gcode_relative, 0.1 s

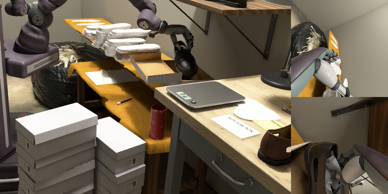R 247 -886 369, -23 -68 -69, 68 -62 39, 0, tips 21 29 139, 22 47 143, 4 40 140, -11 39 134, -27 45 121. L 599 81 425, 58 -80 17, -80 -51 33, 114, tips 15 24 137, 21 -109 141, 4 -109 141, -13 -110 136, -28 -111 118. Camera -1430 -1173 829, 88 25 -40, 31 -95 8

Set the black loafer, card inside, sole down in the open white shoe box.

T1 G91 G1 X-1.5 Y-2.3 Z-3.8 A2.0 B-1.2 C2.7 S0.0
